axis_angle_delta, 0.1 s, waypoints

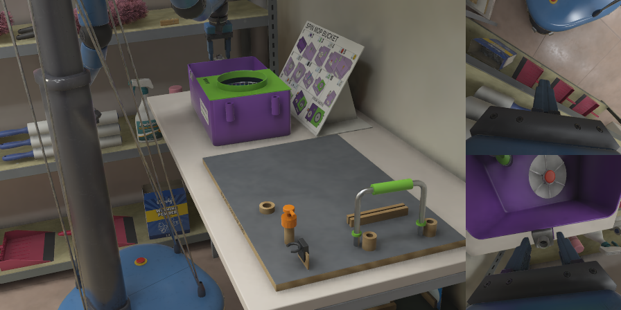R 526 176 960, 6 14 -99, -92 40 0, 52. L 73 431 671, 0 0 -100, -100 -3 0, 0. Base. Camera -602 -1446 1487, 53 74 -43, 80 -60 -6

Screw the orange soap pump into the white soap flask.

right position: -0.3 -0.6 2.7; rotation: -0.22 -0.98 0.00 0.4; gripper: 5.6
left position: 0.0 0.1 0.0; rotation: -0.62 0.05 -0.79 0.8
base: 0.0 0.0 0.0
